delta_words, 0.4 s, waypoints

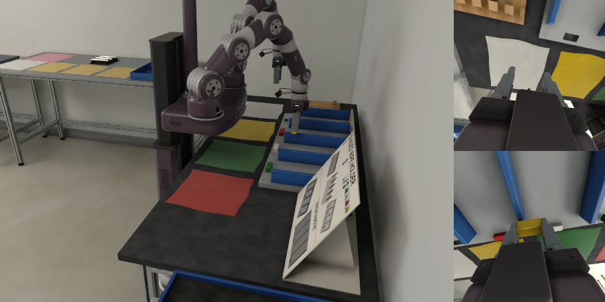R 299 616 1518, -2 100 -1, -27 -1 -96, 49. L 268 533 1963, 0 100 1, -26 1 -96, 58. Base. Camera 1567, 0 44 90, 100 0 0

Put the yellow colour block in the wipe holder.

R right 25 away 72 tipaway 1 close 10 L right 0 tipaway 0 B500500500
